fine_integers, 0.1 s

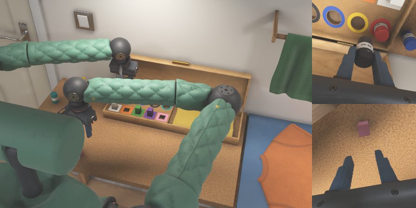R 527 147 904, 0 0 -100, 28 96 0, 38. L 845 89 921, 26 1 -97, 0 100 1, 29. Base. Camera -289 -382 1882, 71 21 -67, 29 -96 0
52689,14701,90354,-4470,-31078,8,3830,84458,8887,92117,35,28775,78,2875,0,0,0

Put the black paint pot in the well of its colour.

50093,16128,88923,-4937,-31007,-54,3830,84163,4304,92211,41,28761,54,2500,4,0,-1
